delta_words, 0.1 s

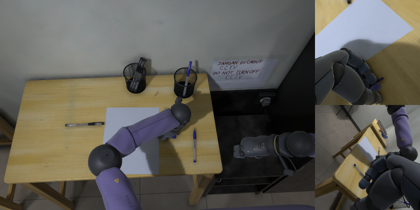R 276 903 328, -13 96 25, -99 -14 4, 19, tips 19 1 106, 26 36 98, 7 36 98. L 39 1009 442, 36 93 6, 92 -37 14, 9, tips 15 -11 107, 26 -36 98, 7 -36 98. Camera 1012, -1 87 50, 100 1 0

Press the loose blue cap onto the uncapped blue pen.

R right 0 close 1t500499500i500500500m500499500 L down 3 near 1 tipaway 0 close 9t501486499i500495503m500500501
